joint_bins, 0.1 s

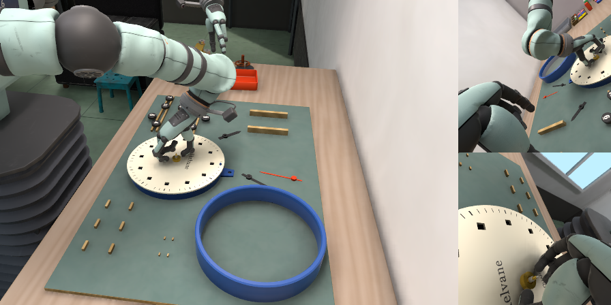R joints 105 8 -111 56 -87 117 -17, 441 5 33, -2 0 -100, -81 -59 2, 15, tips 14 20 90, 14 59 91, 5 37 62. L joints 64 97 -66 104 163 -46 -59, 491 310 171, 15 -27 -95, -45 84 -31, 48, tips 13 2 104, 13 -80 105, 5 -36 62. Torso joints 215. Base. Camera 622 -597 520, -8 79 -60, 99 12 3

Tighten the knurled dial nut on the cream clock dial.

136 126 123 142 118 120 109 51 128 128 128 128 128 128 128 128 128 128 128 128 128 128 128 128 151 128 128 128 128 128 128 128 128 128 128 128 128 128
